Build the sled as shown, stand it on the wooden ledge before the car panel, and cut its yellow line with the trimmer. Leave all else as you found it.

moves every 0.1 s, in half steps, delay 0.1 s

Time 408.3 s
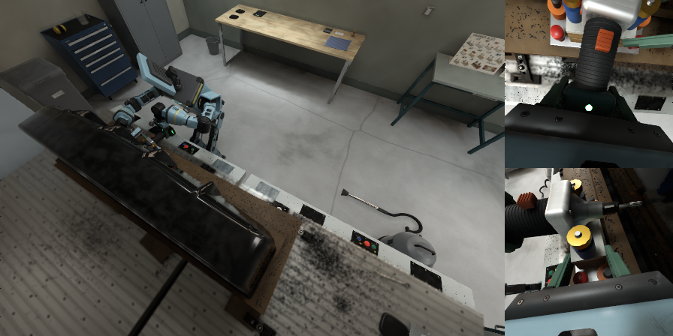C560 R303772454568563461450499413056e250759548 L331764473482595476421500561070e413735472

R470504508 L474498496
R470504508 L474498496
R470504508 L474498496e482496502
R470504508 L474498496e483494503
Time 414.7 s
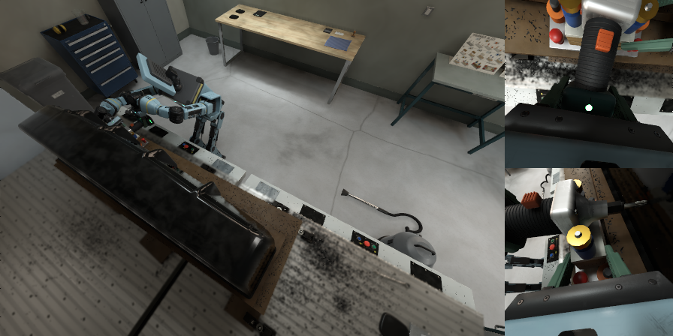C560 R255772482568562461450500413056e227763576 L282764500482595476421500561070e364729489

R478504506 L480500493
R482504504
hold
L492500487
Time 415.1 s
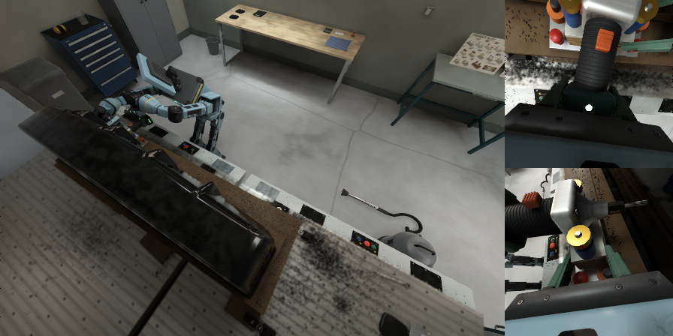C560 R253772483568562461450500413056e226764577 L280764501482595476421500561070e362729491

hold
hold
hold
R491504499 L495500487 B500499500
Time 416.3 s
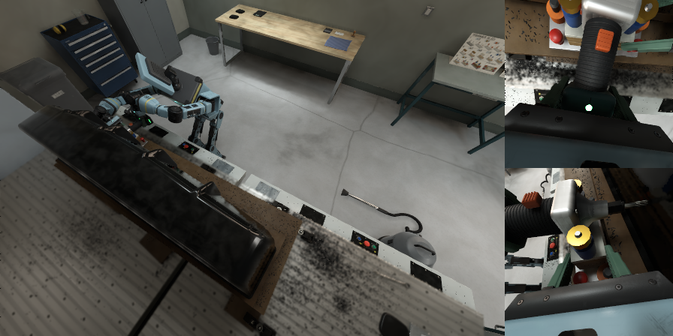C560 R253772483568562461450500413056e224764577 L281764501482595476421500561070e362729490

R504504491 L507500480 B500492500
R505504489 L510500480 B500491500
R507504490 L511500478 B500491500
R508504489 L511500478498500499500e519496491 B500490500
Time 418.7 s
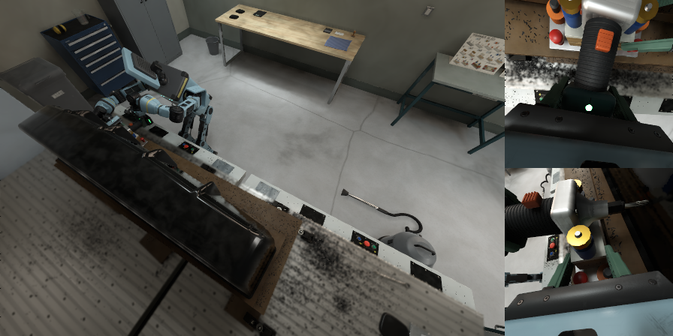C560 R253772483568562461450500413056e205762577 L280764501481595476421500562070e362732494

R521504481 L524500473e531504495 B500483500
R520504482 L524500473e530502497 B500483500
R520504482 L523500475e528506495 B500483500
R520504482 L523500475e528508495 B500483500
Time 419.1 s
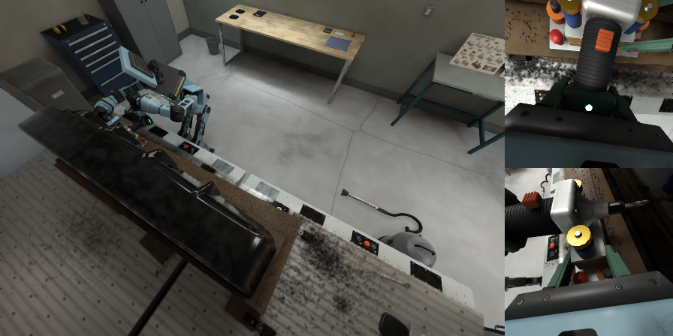C560 R253772483568562461450500413056e203762577 L280764501481595476421500562070e363733496

R518504481 L523500475e527506497 B500483499
R518504481 L523500475e528504498 B500484499
R517504483 L520500475e528506498 B500484500
R516504484 L520500475e526506499 B500484500
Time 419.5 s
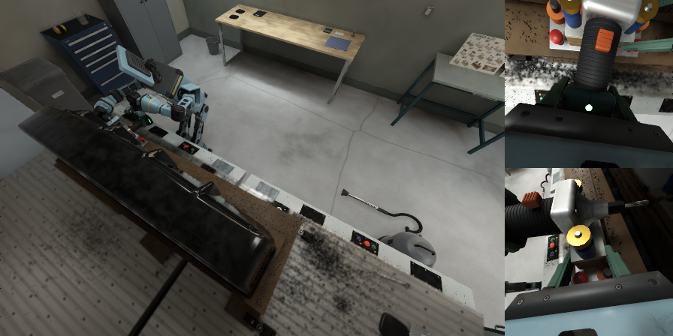C560 R253772483568562461450499413056e201761577 L280764501481595475421501562070e363735499

R516504484 L519500477e526506499 B500485500
R514504483 L519500477e523506499 B500485500
R513504485 L519500477e523508499 B500485500
R513504485 L518500478e522504501 B500486500
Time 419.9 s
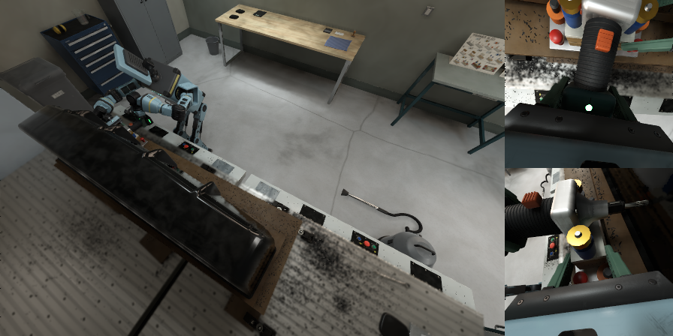C560 R253772483568562461450499413056e199760577 L280764501481595475421500562070e363736502

R512504487 L517500480e519504501 B501487500
R512504487 L517500480e519504501 B501487500
R510504485 L515500479e519504501 B500488500
R509504487 L514500478e516504502 B500488499
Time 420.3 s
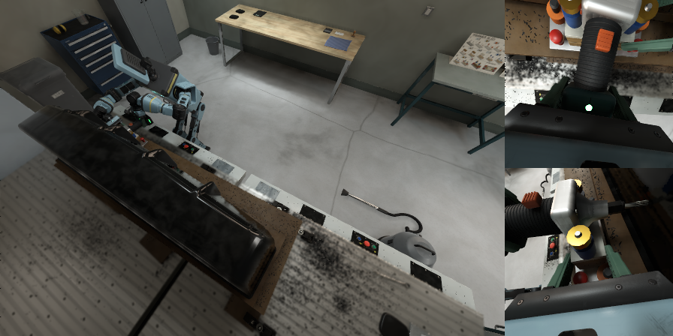C560 R253772483568562461450499413056e198759577 L280764501481595475421501562070e363737505

R509504487 L514500481e516504502 B500489499
R507504487 L511500481e516504502 B500489500
R504504488 L508500481e513502502 B500490500
R504504488 L508500481e513502502 B500491500
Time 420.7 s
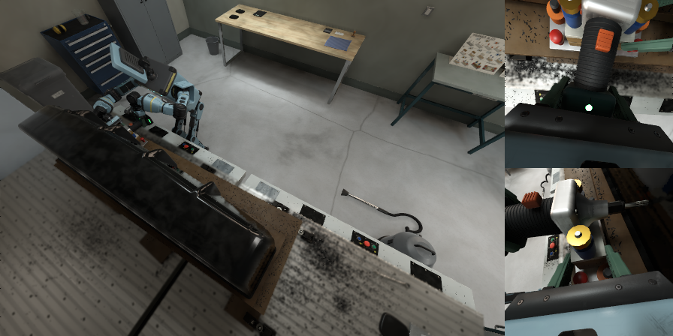C560 R253772483568562461450499413056e198758577 L280764501481595475421501562070e363738508

R503504490 L507500483e512504501 B500491500
R501504491 L507500483e509502501 B500492500
R500504493 L504500484e509502501 B500493500
R499504492 L503500485e504502501 B500494500
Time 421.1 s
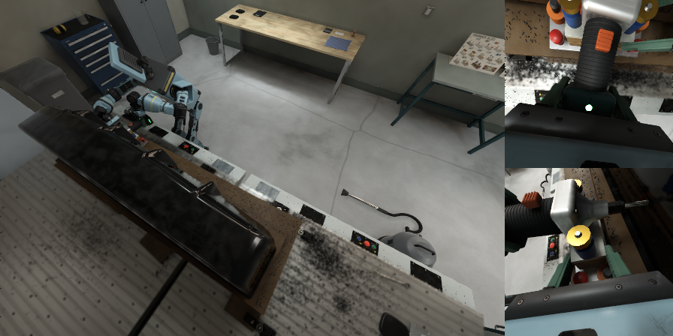C560 R253772484568562461450499413056e198758577 L280764501481595475421501562070e362739511

R497504493 L502500487e504502501 B500494500
R496504495 L502500487e504502501 B500495500
R494504495 L499500487e504500501 B500496500
R494504495 L498500489 B500497500
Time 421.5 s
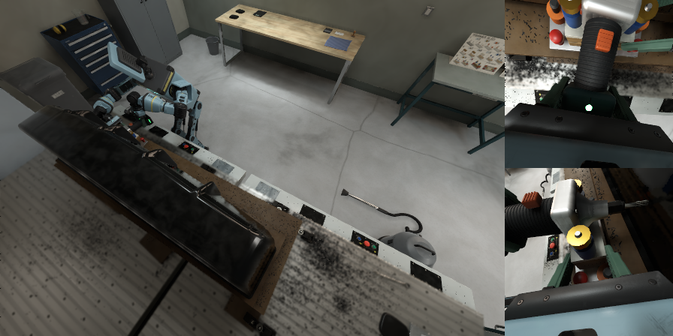C560 R253772484568562461450499413056e198757578 L280764501481595475421501562070e362740512

L497500490 B500498500
R490504497 B500498500
R490504497 L494500491
hold
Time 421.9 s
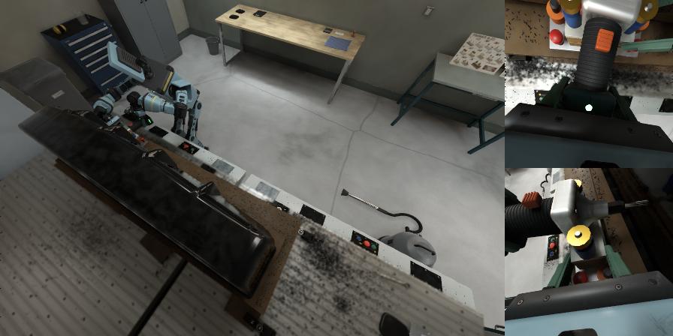C560 R253772484568562461450499413056e198757578 L280764501481595475421501562070e362740513

hold
R488502499 L492496494
R483504500 L486496492500498500500
R479504502 L483498493
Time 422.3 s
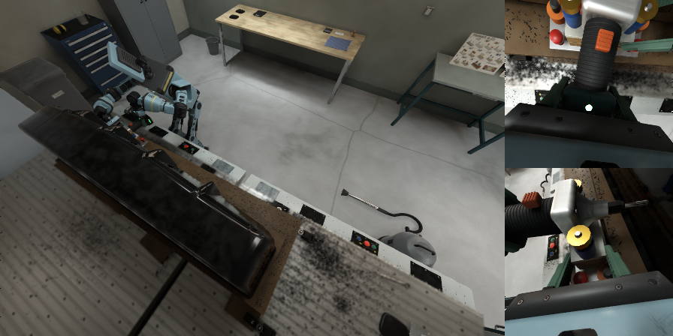C560 R253772484568562461450499413056e198757578 L280764501482595475421501562070e362740513

R478504504 L481498492
R478504504 L481498492500500500500
R477504505 L480498493
R474504506 L476498495
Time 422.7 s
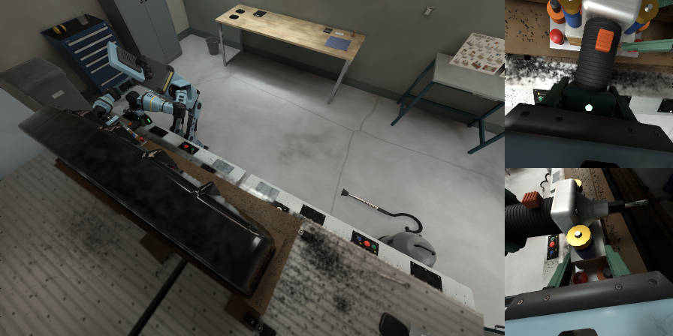C560 R251772485567563461450499413056e197758578 L278764502482595476421501561070e360739513

R470504508 L474498496
R470504508 L474498496
R470504508 L474500496
R470504508 L474500496
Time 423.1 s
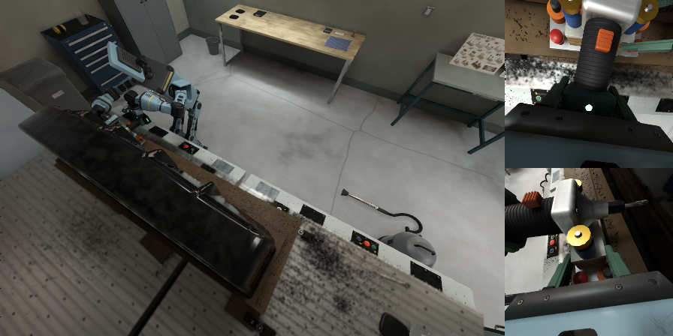C560 R248772487567563461450499413056e193758580 L275764504482595476421501561070e357739512

R470504508 L474498496
R470504508 L474498496
R470504508 L474500496
R470504508 L474500496
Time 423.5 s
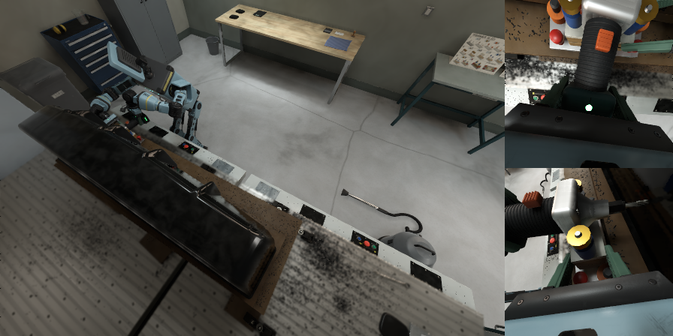C560 R244772489567563461450499413056e189759582 L271764506482595476421501561070e353738512

R470504508 L474498496
R470504508 L474498496
R470504508 L474500496
R470504508 L474500496
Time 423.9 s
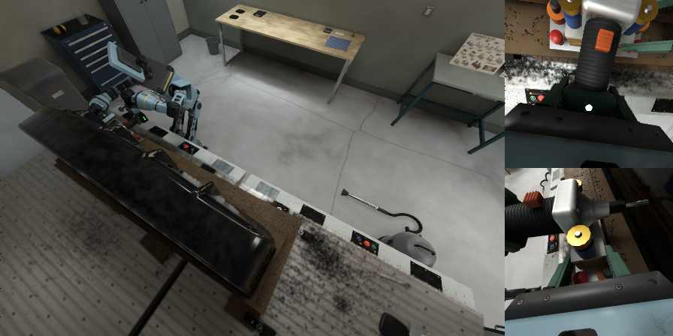C560 R241772491567563461450499413056e187760584 L268764507482595476421501561070e350737511

R470504508 L474500496
R470504508 L474498496
R470504508e483494510 L474498496
R470504508 L474500496
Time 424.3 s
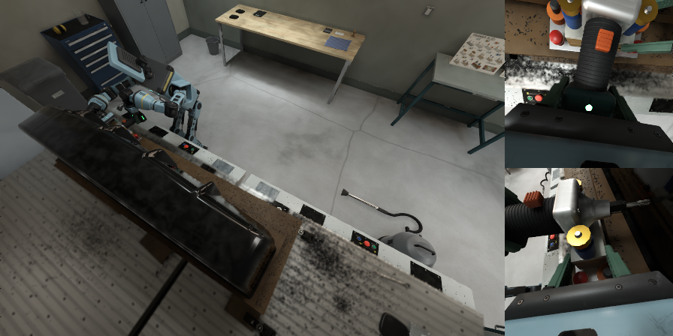C560 R238772493567563461450499413056e184761586 L265764509482595476421501561070e347737511

R470504508 L474500496
R470504508 L475498494
R470504508 L472498495
R470504508 L471500496e479492502
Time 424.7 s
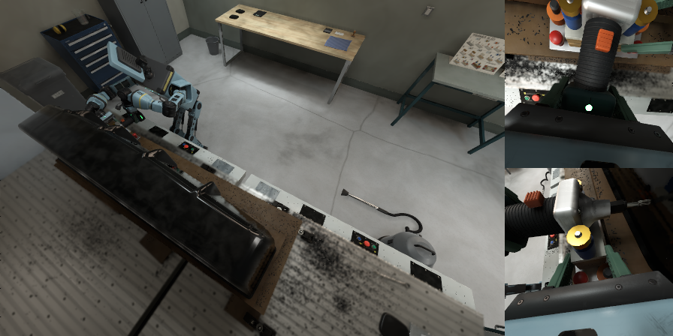C560 R234772495567563461450499413056e181761588 L261764511482595476421500561070e343736511

R469504509 L468500497499496502500e476492502
R467504511 L467500498500496500500e473492503
R467504511 L467498498500496500500e473494503
R469504509 L467500498499494502500e472498502
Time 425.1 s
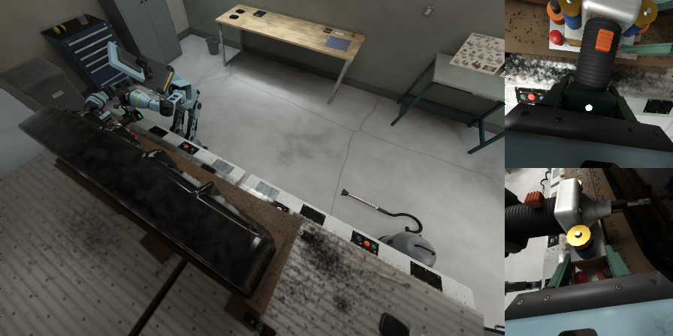C560 R230772497567563461450499413056e178761590 L256764514482595476420500560070e339734512

R469504509 L467500498e473496503
R469504509 L467500498500496500500e472492505
R469504509 L467498498500496500500e472494505
R469504509 L468500497497496500500e472496505
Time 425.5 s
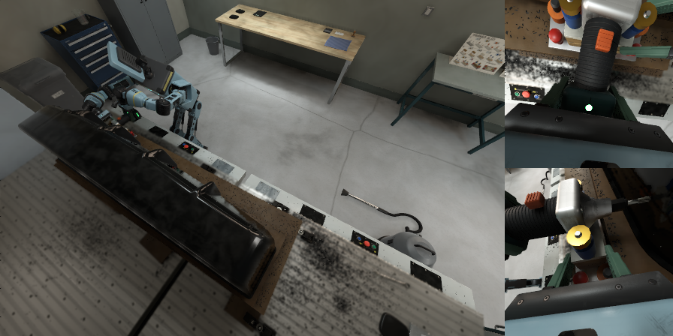C560 R226772499568563461450500413056e175762593 L251764517483595475417500556070e333733513

R469504509 L468500497497496500500e475498504
R469504509 L469498495e477496505
R470504508 L472498495500498500500e479496505
R473504507 L473500493499498502500e482496504
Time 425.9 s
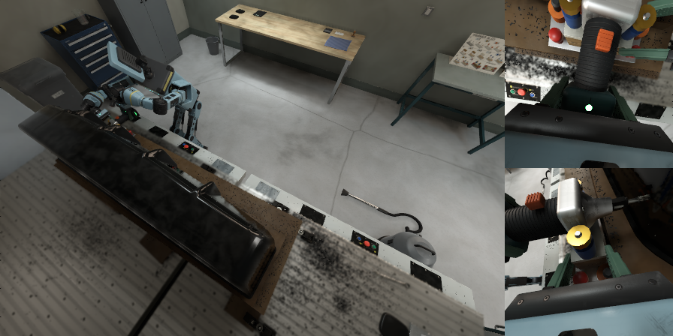C560 R222772502568563461450500413056e173762595 L247764519484595474416501554070e327732514

R474504506 L476500493499498502500e485498504
Le490498503
L488498486
hold
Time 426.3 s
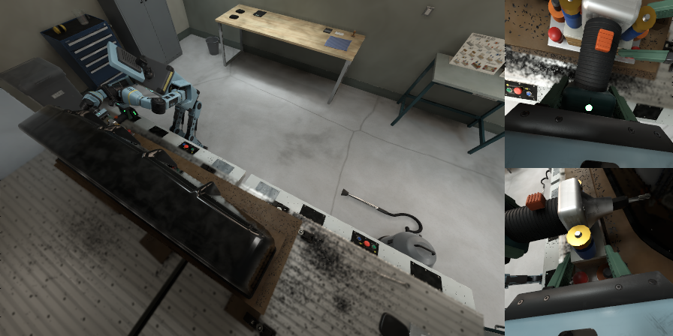C560 R220772503568563461450500413056e171762597 L244764521484595474415500552070e324731515

hold
R482504502 L485500490
R479504505 L482500494
R475504507 L478500496
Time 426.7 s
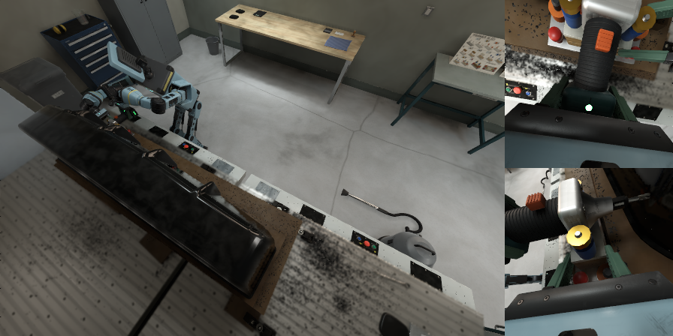C560 R220772503567563461450500413056e171763597 L244764521484595474414500552070e324731515

R475504507 L478498496500500500500
R477504505 L479498495
R479504505 L482500494500500500500
R480504503 L484500496
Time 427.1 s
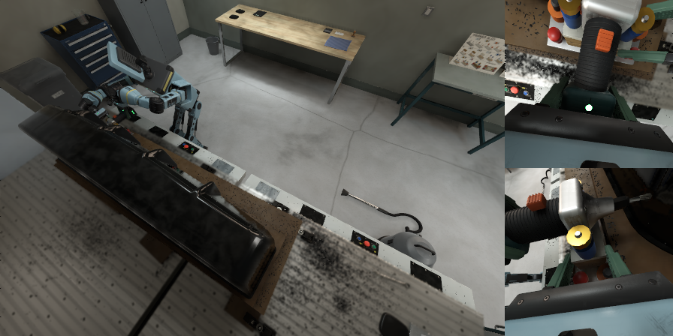C560 R217772505567563461450500413056e170763598 L241764522484595474415500552070e321731516

R480504503 L484498496498498499500
R480504503 L484498496498498499500
R479504505 L484498496500498500500
R480504503 L485498494
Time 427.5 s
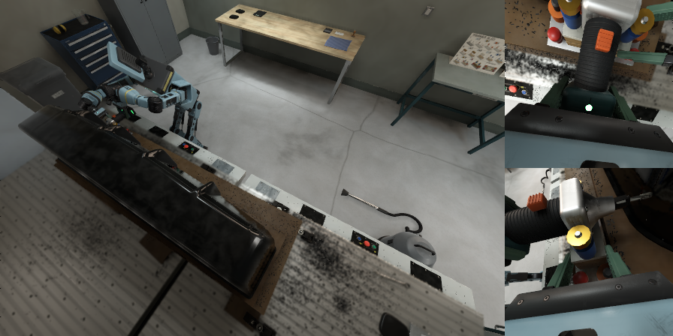C560 R216772506567563461450500413056e169763599 L239764523485595473414501550070e319731516

R482504502 L486498492500500500500
R482504502 L487500493500498500500
R482504502 L486500495
R482504502 L486498495500496500500
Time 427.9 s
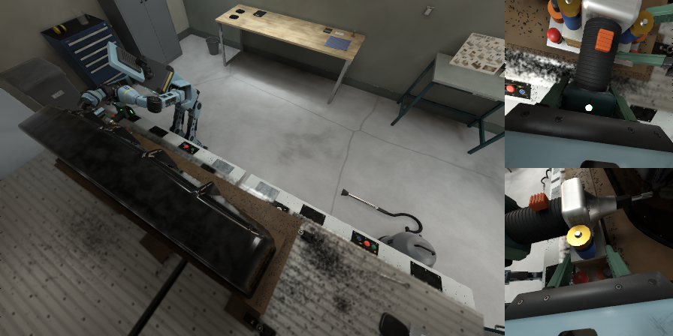C560 R214772506568563461450500413056e168763600 L237764524485595473413500550070e317730517

R480504503 L485498494
R480504503 L486498492500496500500
R482504502 L487500493
R484504501 L489500492498496499500
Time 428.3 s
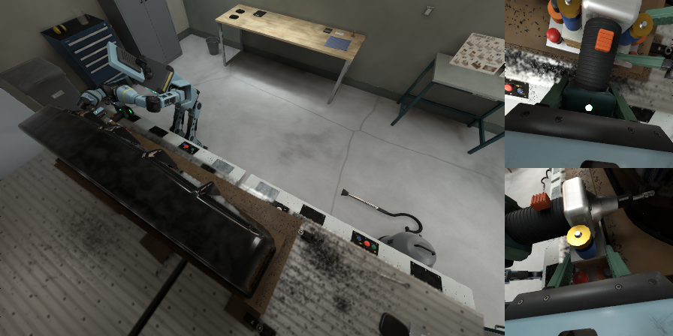C560 R213772507568563461450500413056e167764601 L235764524485595473413500548070e315730518

R482504502 L486500492498496499500
R480504503 L484500491
R480504503 L484500491500496500500
R482504502 L486498492
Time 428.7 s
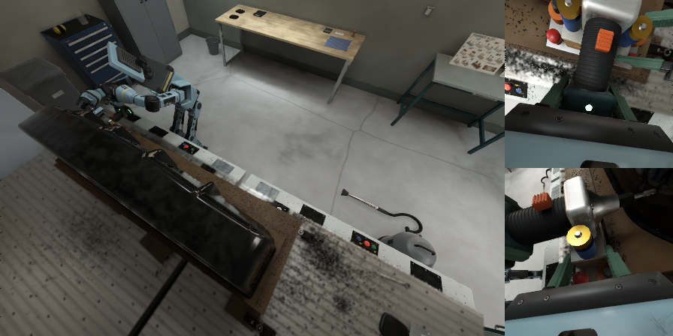C560 R211772508567563461450500413056e167764602 L233765525486595473412500548070e313730519

R482504502 L487498491
R480504503 L486498492500496500500
R480504503 L484500491500494500500
R480504503 L484500491498492499500
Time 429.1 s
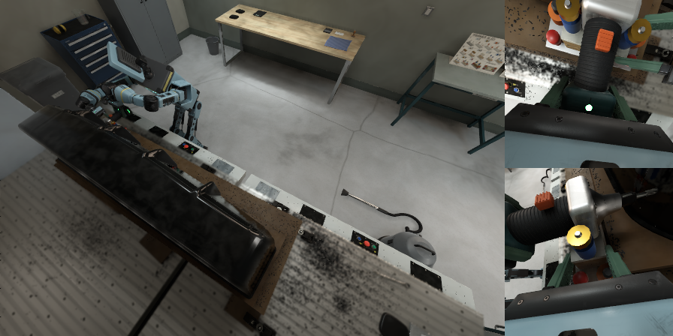C560 R210772509568563461450500413056e166764603 L230764525486595473411500546070e311730520

R479504505 L483498493
R478504504e492494511 L483498493500492500500
R478504506 L483498493
R478504506 L481498492500492500500
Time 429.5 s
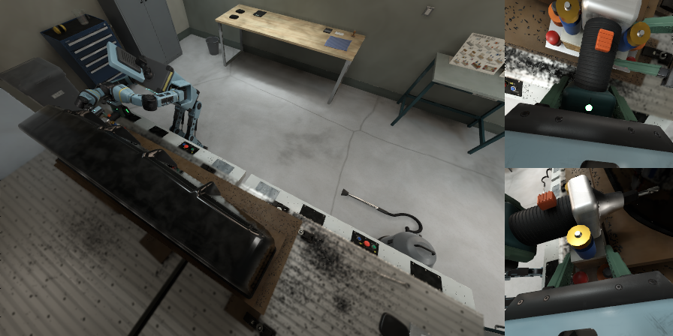C560 R207772510568563461451500413056e165763604 L227765526486595472410500544070e307730521

R478504506 L481498492
R477504508 L481498492500492500500
R479504509 L483498493
R479504509 L484498491498492499500
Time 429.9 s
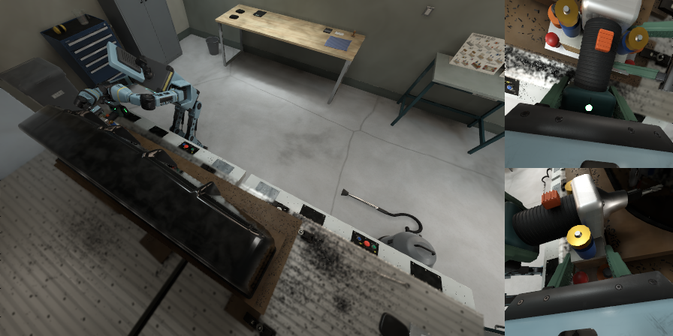C560 R204772512568563461451500413056e164763605 L223765526487595472409500542070e304730523

R477504508 L483498493498492499500
R477504508 L483498490500492500500
R479504509 L483498490
R480504508 L485498490
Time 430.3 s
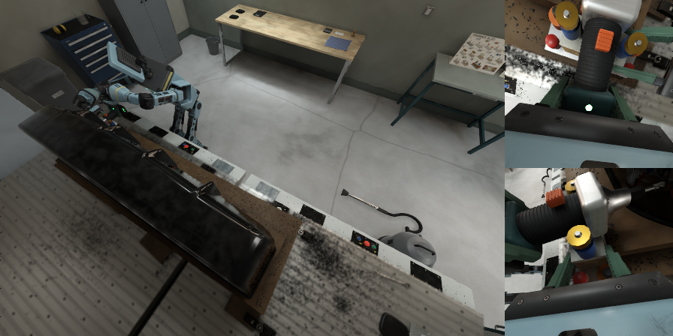C560 R202772513568563461451500413056e163764607 L220765527488595472409500541070e300730525

R481504506 L487498488
R481504506 L488496489
R481504506 L489496487
R480504508 L488496489497492500500
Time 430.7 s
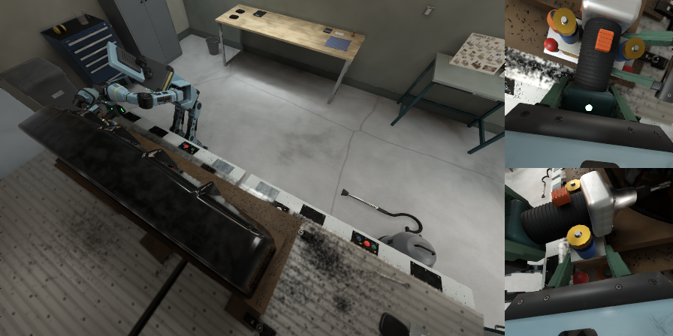C560 R200772514568562461451500413056e162764608 L217765527488595473409500541070e298730527

R480504508 L488496489
R480504508 L488494489
R483504507 L489494487
R483504507 L489492487
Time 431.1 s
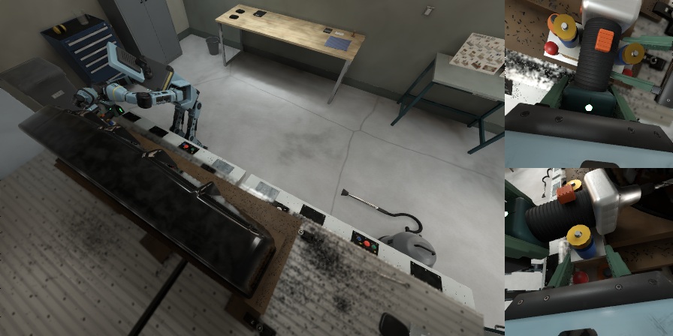C560 R197772516568562461451500413056e161764610 L214765526488595472409500541070e295730528

R483504507 L489492487
R483504507 L489492487
R483504507 L489494487
R483504507 L489494487
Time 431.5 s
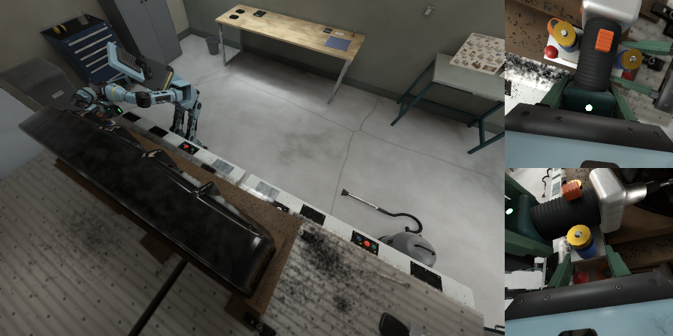C560 R195772517568562461451500413056e161765611 L212764526488595473409500541070e293730530

R483504507 L489494487
R483504507 L489494487
R484504506 L489494487
R484504506 L489492487
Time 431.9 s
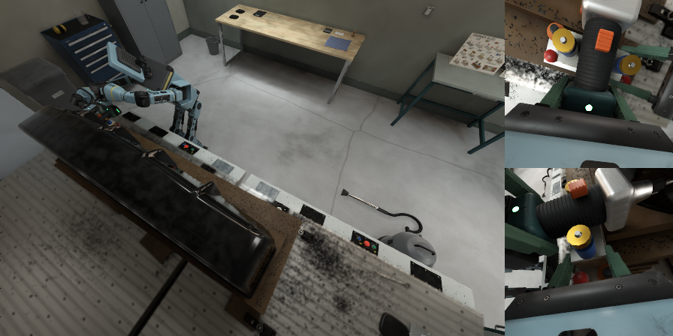C560 R193772518568562461451500413056e160765612 L209764525488595473409500541070e290730532

R484504506 L491492489
R485504507 L495494489
R487504505 L497494490
hold
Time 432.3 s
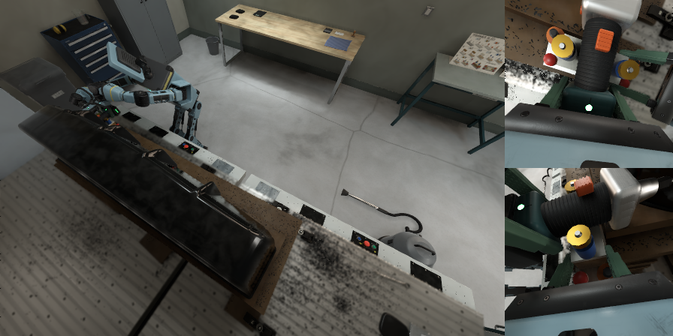C560 R192772519568562461451500413056e159765612 L207765525488595473409500541070e288731534

hold
hold
Le497508498
Le494520495
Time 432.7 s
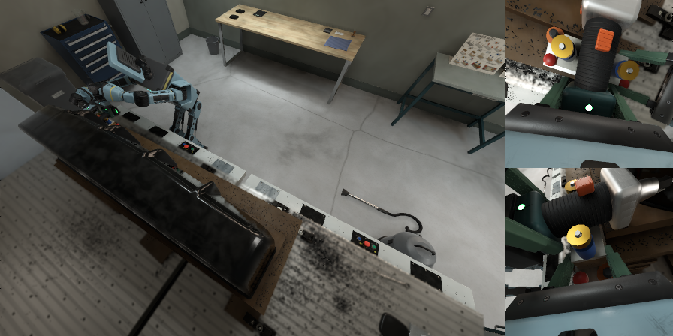C560 R192772519568562461451500413056e159765613 L207764525488595473409500541070e288731534

Le491524496
Le490526497
L501494496
L496494502
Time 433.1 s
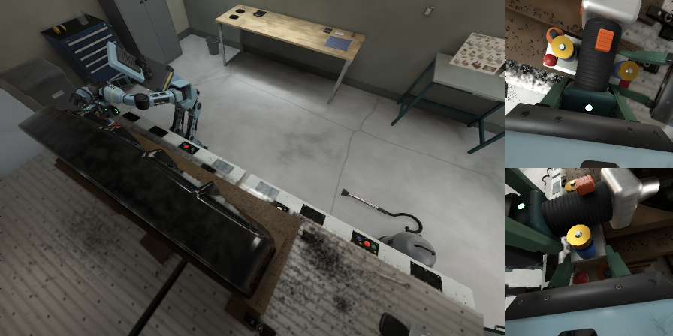C560 R192772519568562461451500413056e159765613 L207764524487595472409500541070e286736533

L495490511
L498480513e497482510
L502466511e503464512
L504446508e510446520
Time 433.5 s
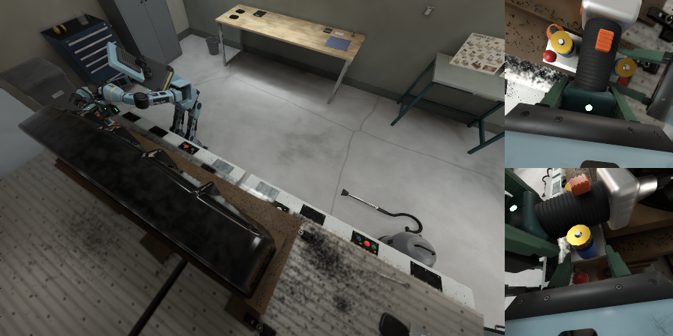C560 R192772519568562461451500413056e159765613 L206762526489595472408500538070e285736534

L507434510e506452522
L519436528e515462510
L532452548e525472496
L545470567
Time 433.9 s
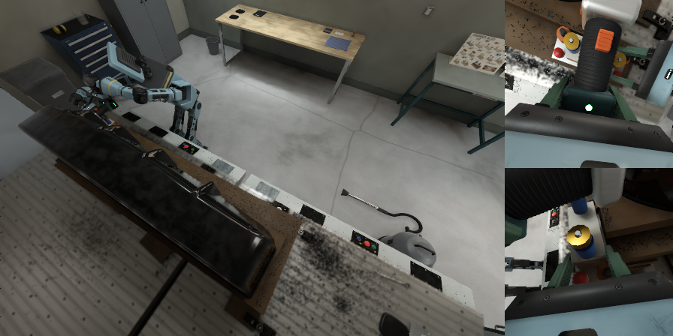C560 R192772519568562461451500413056e159765613 L210751531489595472408500538070e287726537

L555486581
L563496584
R496504499 L565502574500504500500
R511504491 L557508551500516500500
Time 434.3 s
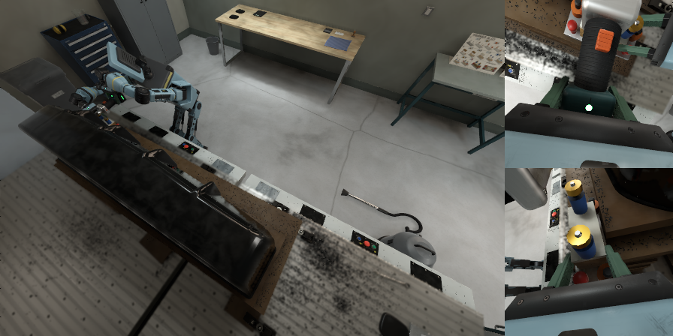C560 R192772519568562461451500413056e159765613 L223749547488595471408500538070e294723533

R530504482e508494486 L550516526498528499500
R547504472e511492481 L549522508500534500500
R554504470 L551524497500536500500
R554504470 L551526495500536500500e556514464
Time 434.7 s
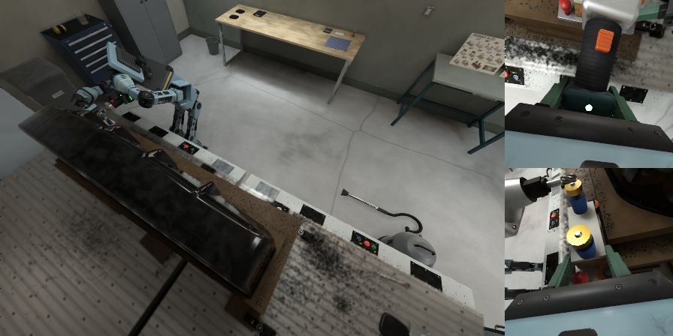C560 R197772516568562461451500413056e161764610 L233754553482595475418500558070e302726526

R546504474502502501512 L550526496500536500500e567500469
R529504484 L551526497498536499500e567508469
R507496497 L551526497497534500500e555524471
R473472507 L548526495500534500500e553532471
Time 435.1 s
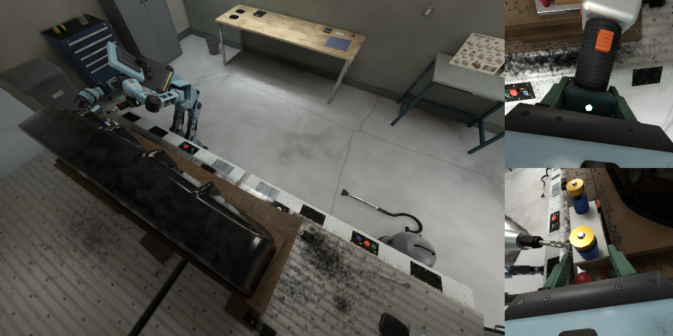C560 R204772513567563461450501413067e163763607 L245761552476595480438501578070e315730518

R445444525498500499465 L548526495500536500500e554536472
R440434543500504500500 L549526501499536502500e556536476
R458446548504508501500 L545522503497530500500e554532480
R480464535512516501500 L526508501499518502500e533518489
